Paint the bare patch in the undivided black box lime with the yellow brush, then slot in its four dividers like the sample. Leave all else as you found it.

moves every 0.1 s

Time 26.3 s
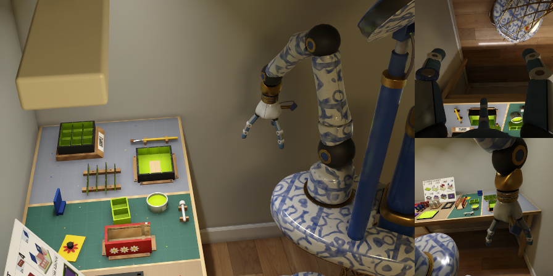C537 R553796656500600500460500409142t500418647i571541647m429541647e580676605

hold
R503498503t500506500i495497500m505497500
R509495509t500512500i490494500m510494500
R518490518500501500500i490494500m510494500
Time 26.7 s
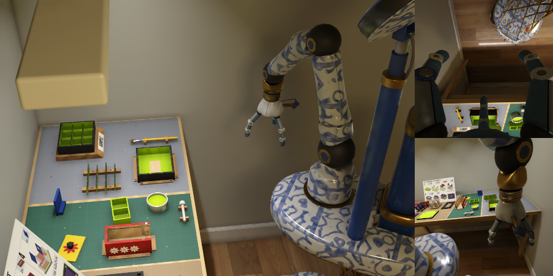C537 R555795658500600500460500409136t500424647i566538647m434538647e580676606

R528485528t500509499i491495499m509495499
R533483533500501500500t500506500i491495500m509495500
R535483535500501499500t500505500i490495500m510495500
R529485529500501499500t500506500i490494500m510494500
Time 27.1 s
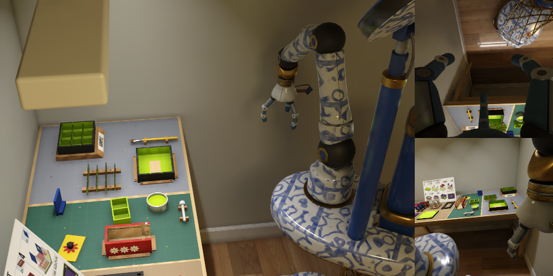C537 R570787673500600500458499409108t500435647i553531647m447531647e584677609

R520489520t500507500i490494500m510494500
R511494511t500508500i490494500m510494500
Rt500508500i490494500m510494500
Rt500508500i490494500m510494500
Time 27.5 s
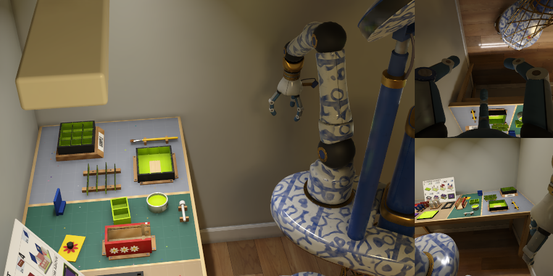C537 R574785677500600500458500409087t500443647i542525647m458525647e585677611

Rt500508500i490494500m510494500
Rt500509500i489494500m511494500
Rt500509500i489494500m511494500
Rt500512500i489494500m511494500
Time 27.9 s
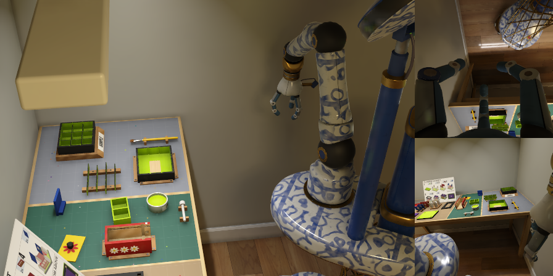C537 R574785677500600500458500409059t500455647i529517647m471517647e585677611

Rt500512500i489494500m511494500 B501500501
Rt500512500i495497500m505497500 B504498506
R500500500t500512500i496497500m504497500 B511496515
Rt500512500 B519494526
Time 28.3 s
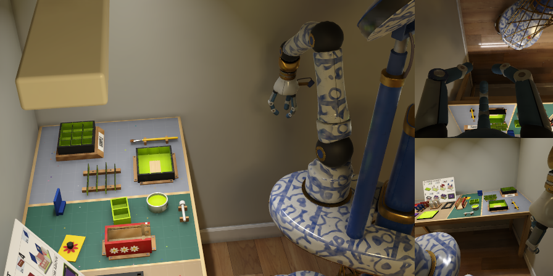C537 R568785678500600500460500408037t500470647i522512647m479512647e583677612

Rt500505498i491495497m509495497 B527492536
Rt500514494i479488489m521488489 B533490545
Rt500502499i497499499m502499499 B538488552
Rt500509498i492496496m507496496 B542487557
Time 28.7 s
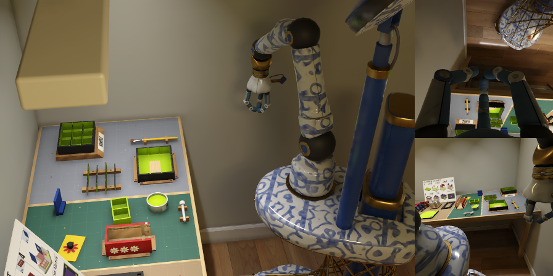C537 R542785681500600500474500404012t500480644i510506642m490506642e567677617

Rt500496503i512507505m488507505 B544487560
Ri509505504m491505504 B546486563
B546486563
Rt500498501 B545487561
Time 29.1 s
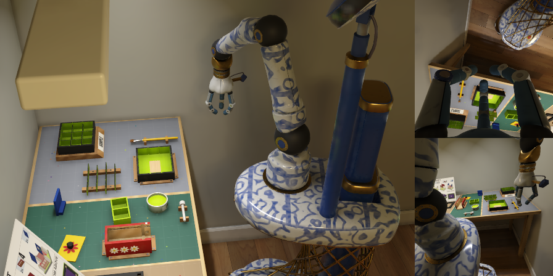C537 R508785679500600500492500400028t500477646i519511646m481511646e544677621

B542488558
B538488552
B532490544
B526492536
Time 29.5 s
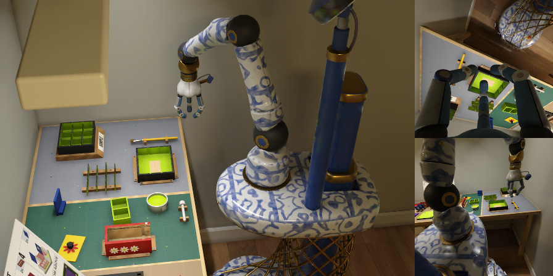C537 R483785674500600500506500400029t500477646i519511647m480511647e524677621

B519494526
B512496516
hold
hold
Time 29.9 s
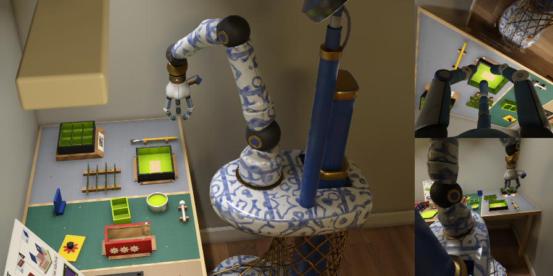C537 R473785670500600500511500401030t500477646i519511647m480511647e517677620

hold
hold
R499501500
R496504502
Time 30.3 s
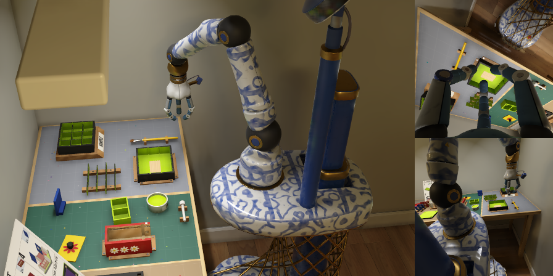C537 R474785671500600500511500401030t500477646i519511647m480511647e518677620

R490510506
R481519511
R473527514500499500500
R468532517
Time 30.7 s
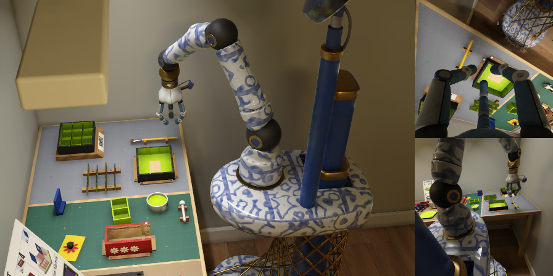C537 R464794676501600499512499401030t500477646i519511647m480511647e509682626

R467534518
R468533517501499501500
R471530516
R479523512
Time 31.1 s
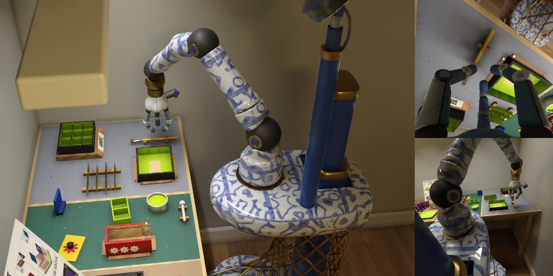C537 R451808683501600500513500401030t500477646i519511647m480511647e495695635

R486515508
hold
R498501501
hold
R500500500
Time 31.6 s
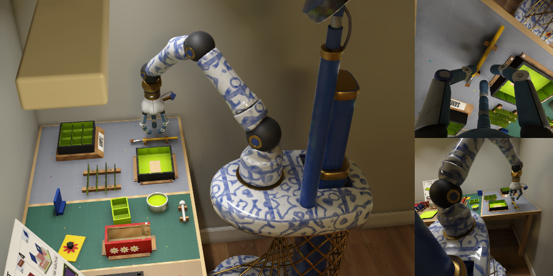C537 R449810684500600500513500401030t500477646i519511647m480511647e492698638

hold
R501504500
R501510500
R501516501
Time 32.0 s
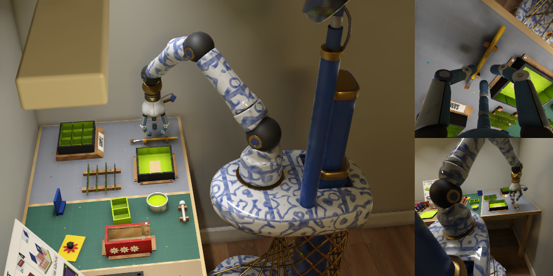C537 R449813684500600500513500401030t500477646i519511647m480511647e491699638

R501520501499499500500
R500520500
R500517500
R500511500
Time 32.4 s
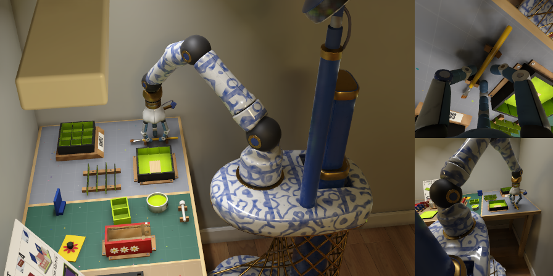C537 R449821685500600500514499401030t500477646i519511647m480511647e489704641

R500507500
hold
R500501500
Rt500502500i497498500m503499500
Rt500504500i495497500m505498500
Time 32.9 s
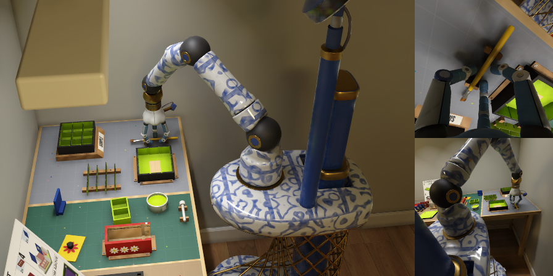C537 R449823685500600500514500401029t500477646i519511647m480511647e488705642

Rt500504500m505497500
Rt500504500i495497500m505497500
Rt500504500i495497500m505497500
Rt500504500i495497500m505497500
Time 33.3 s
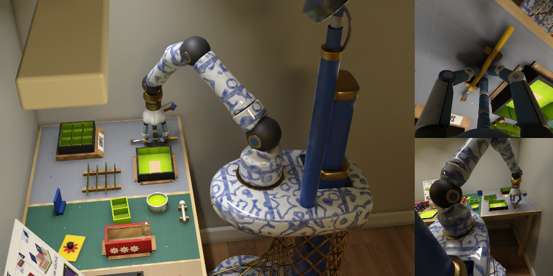C537 R449823685500600500514500401017t500482646i513508647m486508647e489705642

Rt500504501i495497500m505497500
Rt500499500i495497500m505497500
Rt500499500i495497500m505497500
Ri494496499m506496499
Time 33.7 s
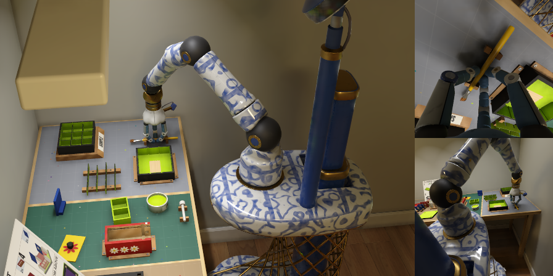C537 R449823685500600500514500401009t500482647i508505648m491505647e489705642

Rt500502499i497498498m502498498
Rt500507498i494496496m506496496
Rt500510496i490494493m510494493
Rt500512495i488493492m512493492
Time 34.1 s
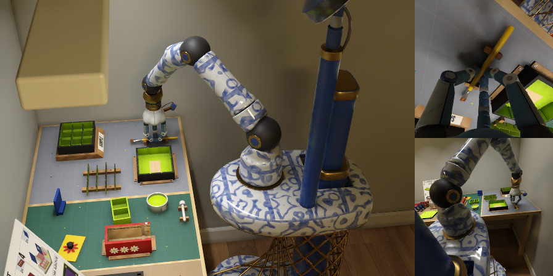C537 R449823685500600500514500401005t500483647i506504647m493504646e489705642

hold
hold
R500497500
R500493499
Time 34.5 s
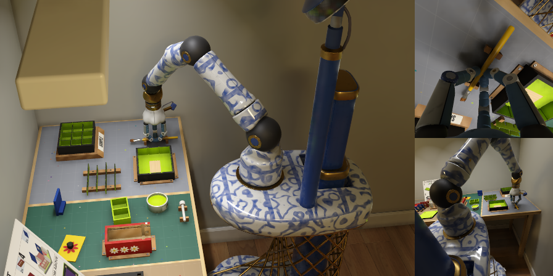C537 R449822685500600500514500401004t500484647i506504646m494504646e489705642

R501484497
R501474493
R501463487500501500500e510477480
R501456479499503498500
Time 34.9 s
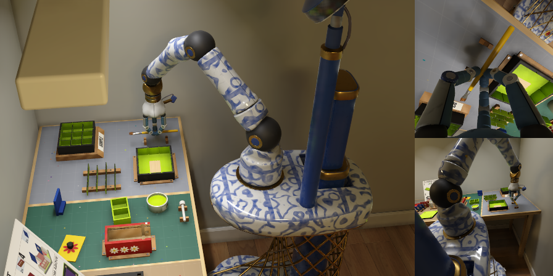C537 R449809680500600500513500401004t500484647i506504646m494504646e492698637

R502460468496508495500
R503470459493515491500
R503479451491521487500
R503486445489525484500
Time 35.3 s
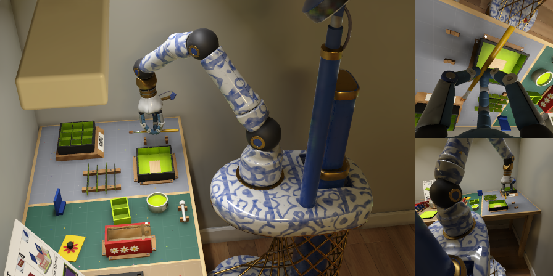C537 R451797661512598488488489401004t500484647i506504646m494504646e495691626

R503490443487527483500
R504491443487527483500
R504491443487527484500
R504491442487528484500
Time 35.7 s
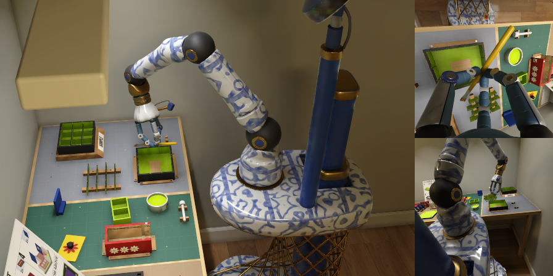C537 R453793636525589463447481418004t500484647i506504646m494504646e492691621

R505491442486528483500
R505491442486528483500e498500491
R505491442487528484500
R505491442487528484500
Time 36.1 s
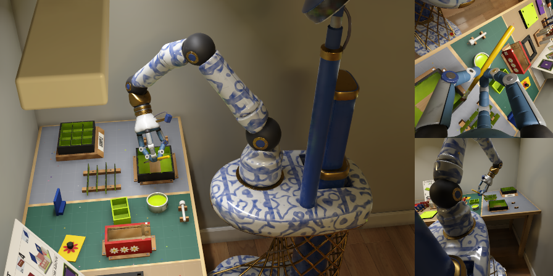C537 R455788610524574437415485450004t500484647i506504646m494504646e492690617

R505491443487527484500
R505493446488525485500
R505501454490520488500
R504508463493514492500
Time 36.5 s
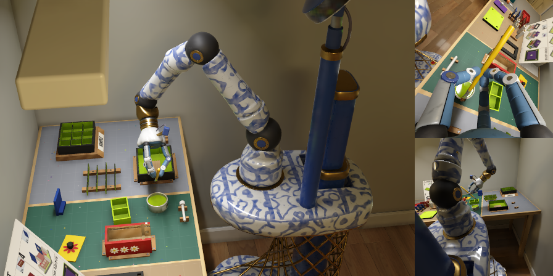C537 R457786590514561422402497479004t500484647i506504646m494504646e494688614

R503512476496508496500
R502511488
R501506496
R500502499
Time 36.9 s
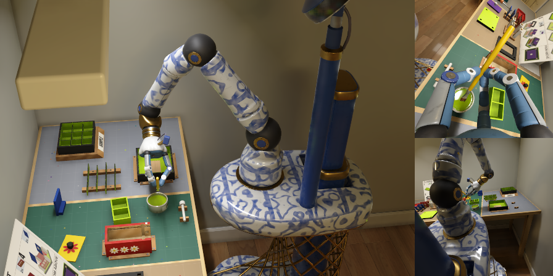C537 R458790583511557419401499486004t500484647i506504646m494504646e493689613

hold
hold
R499505500500500499500
R498511500
R496517501
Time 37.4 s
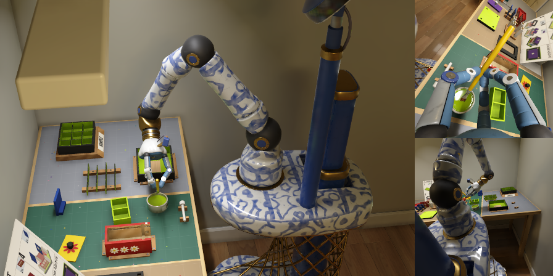C537 R457793583511557419401500486004t500484647i506504646m494504646e491690614

R497520502
R498521503
R499520503
R500516503e489511501
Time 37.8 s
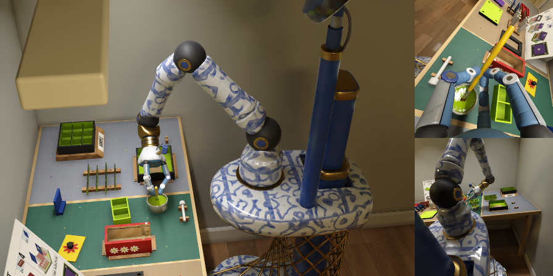C537 R456801584512557419401500486004t500484647i506504646m494504646e484696616

R500511502
R500505500
R500502498
R501500496
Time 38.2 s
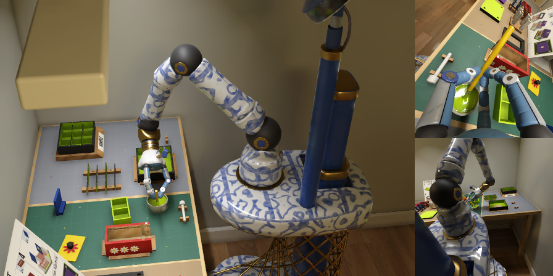C537 R456805584511557419401500486004t500484647i506504646m494504646e482698616

R501499496
R500495497
R500490499
R500481501
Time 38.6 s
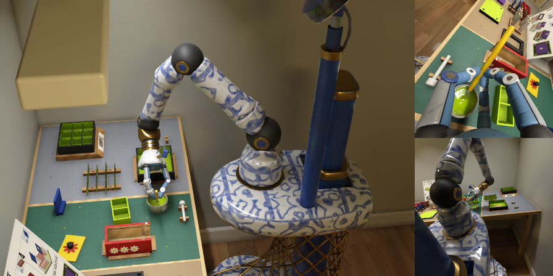C537 R456803583511557419401500486004t500484647i506504646m494504646e484697615

R500472503
R499466509
R498465517
R495473530
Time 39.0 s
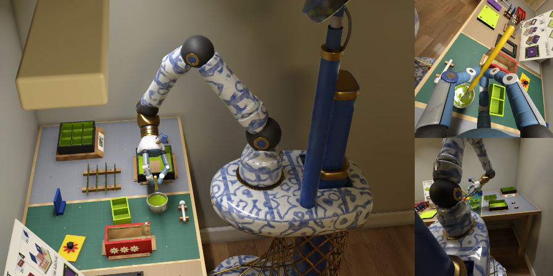C537 R456789587511558419401500487004t500484647i506504646m494504646e492689614

R493483541
R491493550
R491500553
R492508550
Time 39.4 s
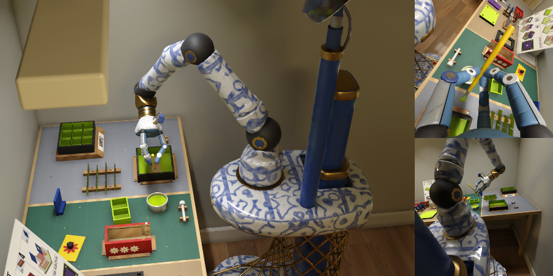C537 R452785607511557419401500486004t500484647i506504646m494504646e490693622

R494516542
R496524532e483524518
R498528522
R499523514
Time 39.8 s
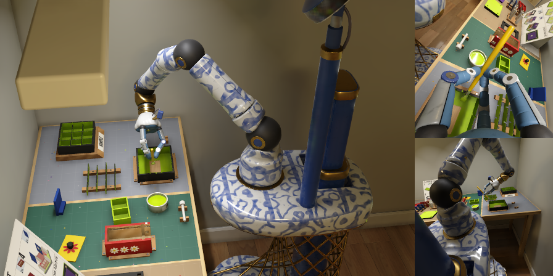C537 R450792621512557419401500486004t500484647i506504646m494504646e483703631

R500515508
R500508504
hold
hold
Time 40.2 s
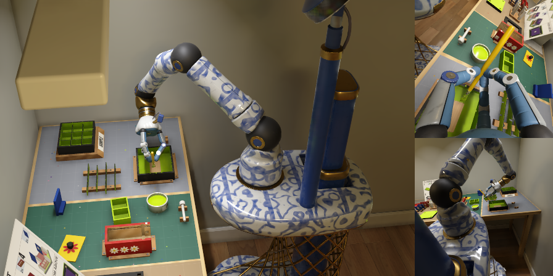C537 R450798625511557419401500486004t500484647i506504646m494504646e482706633

R500499499
hold
hold
R498510501
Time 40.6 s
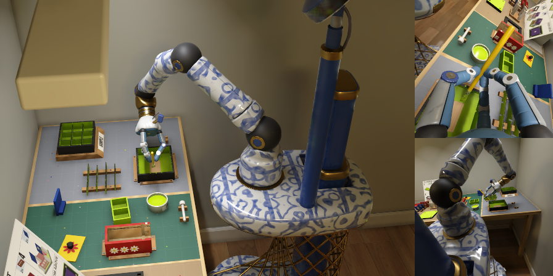C537 R450798624511557419401500486004t500484647i506504646m494504646e482706633

R497519501
R497519501
R499514502
R500508506
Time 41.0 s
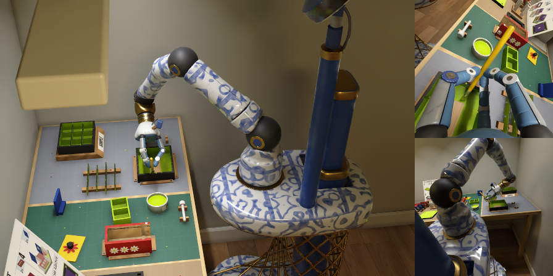C537 R449805625512557419401500486004t500484647i506504646m494504646e479711635

R499503510
R499500514m511493493
R498500517
R497500518
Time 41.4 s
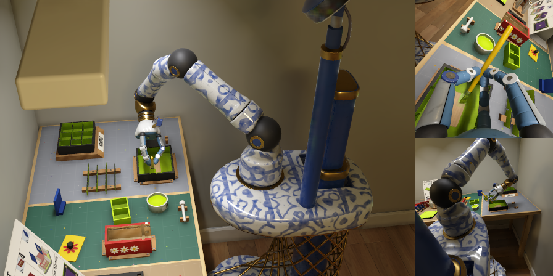C537 R448806631512557419401500486004t500484647i506504646m494504646e479714638

R498500518
R498500518
R498500518
R498500518
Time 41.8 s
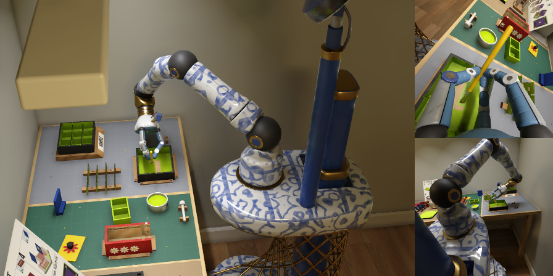C537 R447806637512558419401500486004t500484647i506504646m494504646e479718642

R498499516
R498495511
R499489506
R500485502e502493496
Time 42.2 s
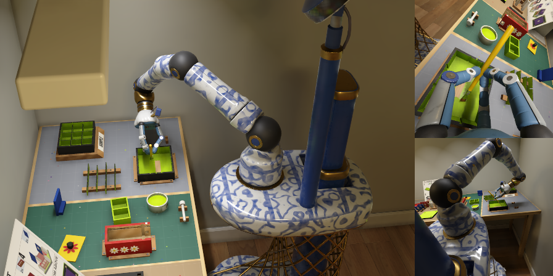C537 R447804644512558419401500486004t500484647i506504646m494504646e480719644

R500482498e502490494
R500473491e505481489
R502465483
R504464470
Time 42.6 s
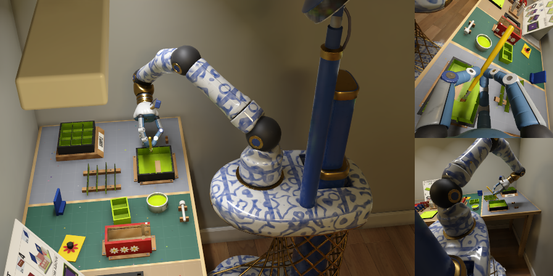C537 R447795641511558419401500486004t500484647i506504646m494504646e482711639

R505469460499500500500
R507481451
R509492445
R510497442
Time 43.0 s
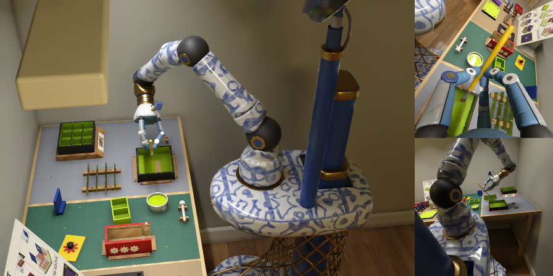C537 R450784623511557419401500487004t500484647i506504646m494504646e488697628

R510500440
R510501442
R509503444e508486474
R508508452
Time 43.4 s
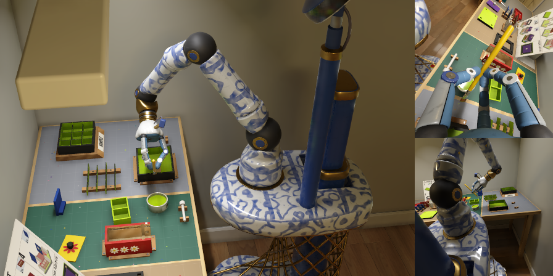C537 R455785594511557419401500487004t500484647i506504646m494504646e493689616

R506513463
R504514477
R502512488
R500507495
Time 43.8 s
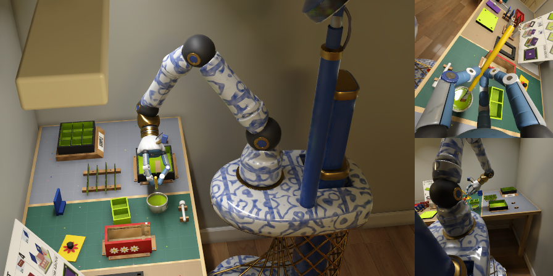C537 R456790583511557418401500486004t500484647i506504646m494504646e492689613

R500502499
hold
hold
R500504501
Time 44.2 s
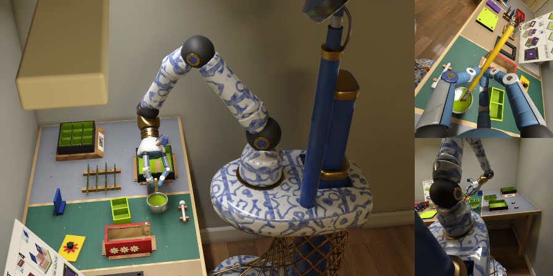C537 R457791583511557418401500486004t500484647i506504646m494504646e491690613

R500510501
R500517501
R500521502501499500500
R500521503
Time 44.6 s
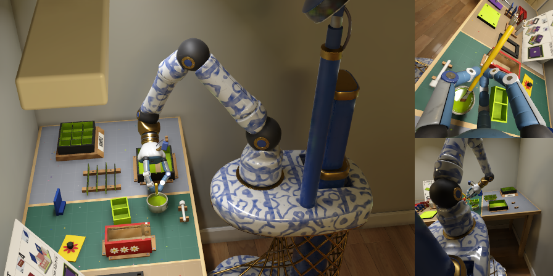C537 R456797583512557419401500486004t500484647i506504646m494504646e487693614

R500519503
R499515503
R500511502
R500505500
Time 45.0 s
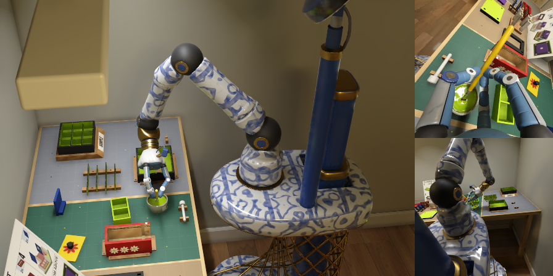C537 R456804584512557419401500485004t500484647i506504646m494504646e483698616

R501501498
R501500496
R500499496
R500495497
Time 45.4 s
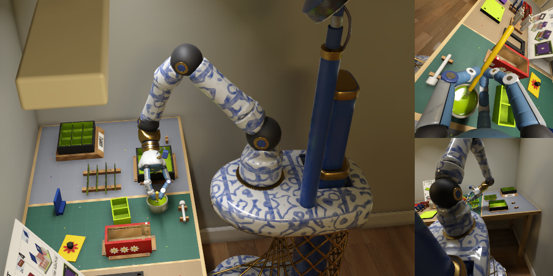C537 R456804583512558419401500486004t500484647i506504646m494504646e483698615

R500489499
R500480501
R500472503
R500467509
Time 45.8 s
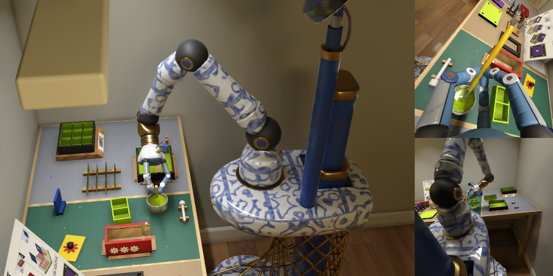C537 R456798583512558419401500486004t500484647i506504646m494504646e488693614

R498465518
R498473532
R498484543
R498493551
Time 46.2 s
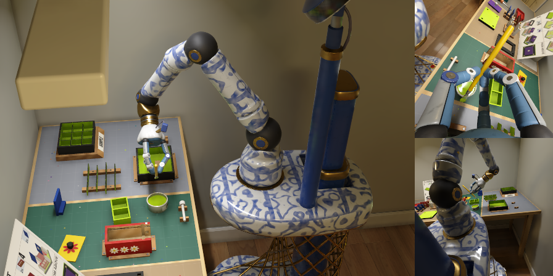C537 R456785596511558419401500486004t500484647i506504646m494504646e493689617

R498500553e490514520
R498508550e487518521
R498515542500501500500e486520522
R498522532
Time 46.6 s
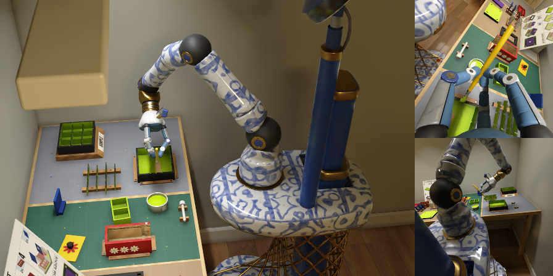C537 R455788617511557419401500486004t500484647i506504646m494504646e488696627

R498527523500500500500
R499524515
R499518509
R500518504
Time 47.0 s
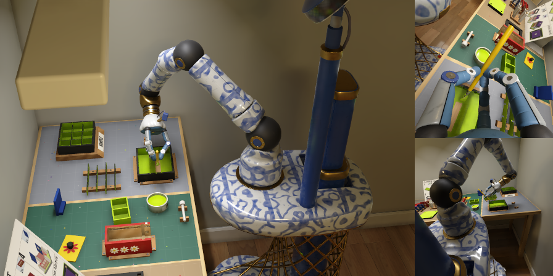C537 R454797625511557419401500486004t500484647i506504646m494504646e483704633

R500522501
R500520501
R500514501
R500508505
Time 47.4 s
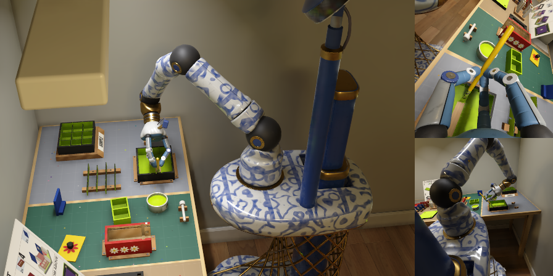C537 R454806625511557419401500486004t500484647i506504646m494504646e480709635

R499502510
R498500514
R498500516
R497500518
